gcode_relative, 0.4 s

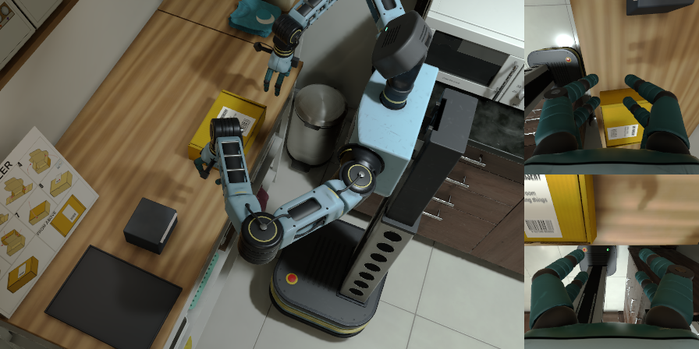R 401 -169 164, 3 1 -100, 0 -100 -1, 72, tips 18 -44 131, 19 44 131, -19 44 131, -19 -44 131. L 439 227 171, 14 -1 -99, 99 -7 14, 34, tips 18 25 131, 19 -25 132, -19 -25 131, -19 25 131. Base. Camera 103 979 1520, 13 -51 -85, -92 -38 8

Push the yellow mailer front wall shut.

T1 G91 G1 X4.6 Y-14.4 Z4.5 A0.1 B0.5 C0.0 S71.9
T2 G91 G1 X0.0 Y-0.6 Z0.1 A0.0 B0.0 C0.0 S33.6
